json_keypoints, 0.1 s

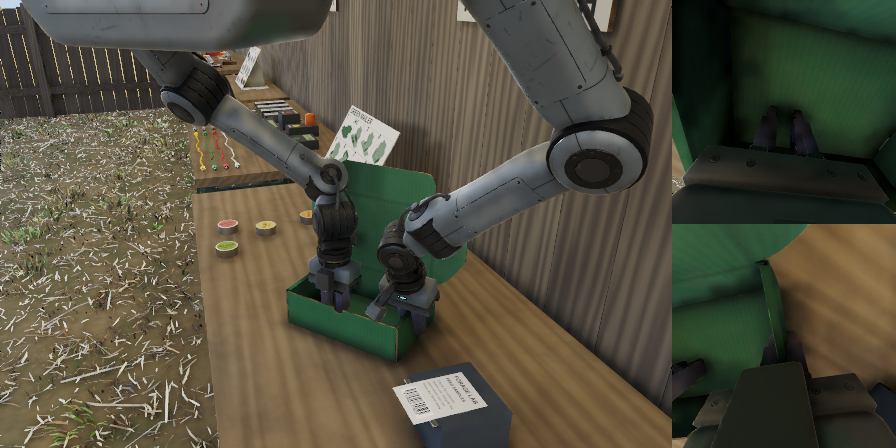R 335 -165 35, 34 -3 -94, -9 -100 0, 13. L 327 2 15, 0 0 -100, -9 -100 0, 22. Base. Camera -461 -436 611, 80 44 -40, 48 -88 -2
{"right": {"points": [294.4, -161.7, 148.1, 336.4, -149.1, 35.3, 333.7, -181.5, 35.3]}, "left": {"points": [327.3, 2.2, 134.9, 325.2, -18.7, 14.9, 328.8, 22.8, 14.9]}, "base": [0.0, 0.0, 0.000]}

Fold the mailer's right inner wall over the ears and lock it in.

{"right": {"points": [294.1, -161.5, 150.8, 335.5, -155.2, 37.9, 333.8, -175.6, 38.0]}, "left": {"points": [326.6, 2.8, 125.8, 324.7, -18.1, 5.8, 328.4, 23.4, 5.8]}}
